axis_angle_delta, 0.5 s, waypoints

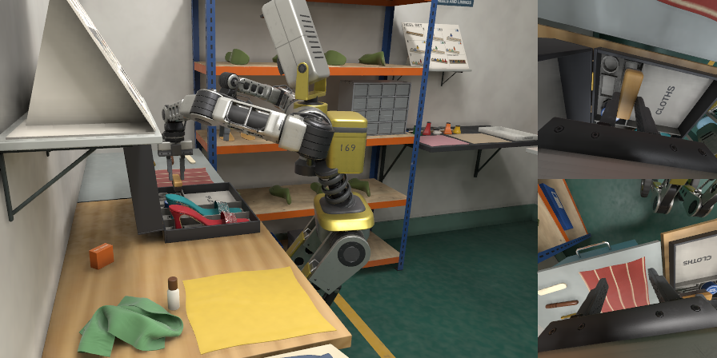R 336 -332 181, 9 3 -99, -30 95 0, 70. L 471 -76 91, -3 10 -99, -95 -30 0, 27. Base. Camera 172 1336 531, -1 -95 -30, -100 0 2

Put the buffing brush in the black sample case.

right position: 0.0 0.0 0.0; rotation: 0.30 -0.95 -0.04 0.8
left position: 0.1 0.0 -1.3; rotation: -0.69 -0.67 -0.29 0.3; gripper: 1.7
base: 0.0 0.0 0.0
